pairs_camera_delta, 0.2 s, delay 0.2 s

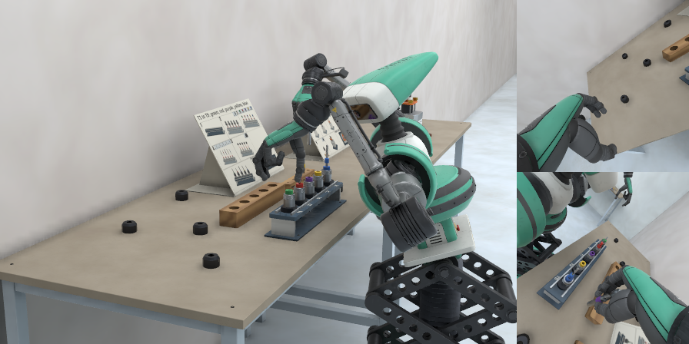R 165 -143 2382, -1 97 26, -32 24 -92, 5, tips 15 35 124, 24 55 125, 6 55 125, -10 43 56, -22 42 51. L 53 7 1687, 0 97 25, 96 7 -28, 60, tips 15 -9 124, 24 -84 125, 7 -84 125, -10 -41 66, -22 -39 60. Base. Camera 1473, 0 -97 -24

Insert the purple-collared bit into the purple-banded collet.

R: position x=-6 y=+34 z=-99 rotation rx=-0.8 ry=-13.0 rz=-3.3 grip=-5 thumb thumb_x=+1 thumb_y=+10 thumb_z=-3 index index_x=-1 index_y=-5 index_z=-2 middle middle_x=+0 middle_y=-4 middle_z=-2 ring ring_x=+0 ring_y=+0 ring_z=+0 little little_x=+1 little_y=-1 little_z=+1 | L: position x=+0 y=+0 z=+0 thumb thumb_x=+0 thumb_y=+0 thumb_z=+0 index index_x=+0 index_y=+0 index_z=+0 middle middle_x=+0 middle_y=+0 middle_z=+0 little little_x=+0 little_y=+0 little_z=+0
